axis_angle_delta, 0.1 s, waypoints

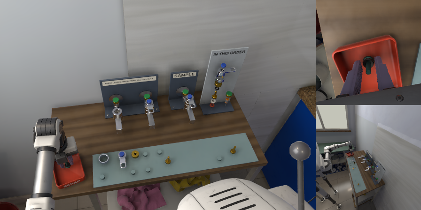R 661 300 29, 1 0 -100, 5 -100 0, 24. Base. Camera 115 164 924, 60 -24 -76, -34 -94 3

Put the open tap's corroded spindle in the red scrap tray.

position: 0.0 0.0 0.0; rotation: -0.28 -0.24 -0.93 0.4; gripper: 2.7
base: -0.1 0.0 0.0
